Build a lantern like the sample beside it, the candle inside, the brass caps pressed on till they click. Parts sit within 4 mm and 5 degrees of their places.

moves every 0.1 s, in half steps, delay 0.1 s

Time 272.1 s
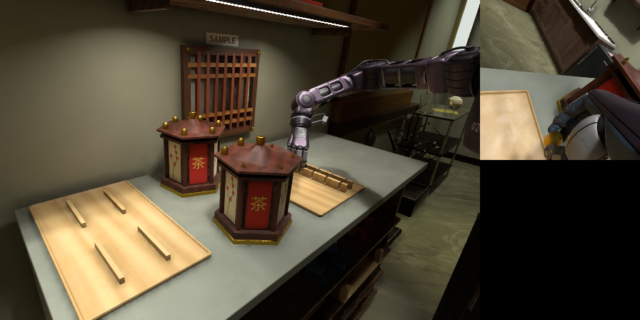C522 R552583452500600501482501402010t512526604i520549605m505548605r492533550l482534545e612517494

R482418434498522501500
R479420433498522501500
R476424430499522498500
R467432425499522498500r499501499l500501500
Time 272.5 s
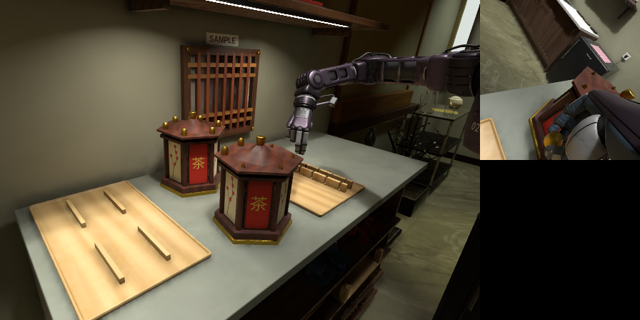C522 R547566438500600501466500406010t512526604i520549605m505548605r492534548l482534543e609513493

R460444419500522500500
R453458414500522500500e432482464
R446470412500522500500
R442478414498522501500
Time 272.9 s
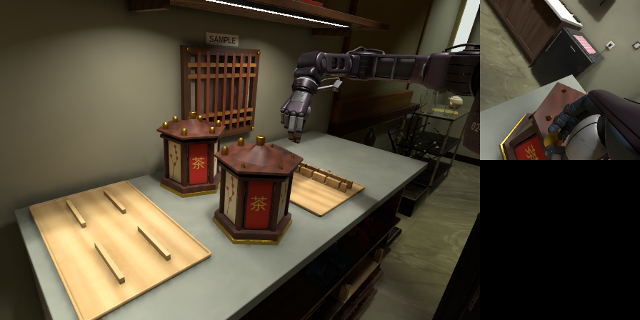C522 R539554422500600501452501412010t512526604i520549605m505548605r491535547l482535543e596510487

R437486416498524501500
R429494424500524500500
R424502431500522500500
R421508441501520502500
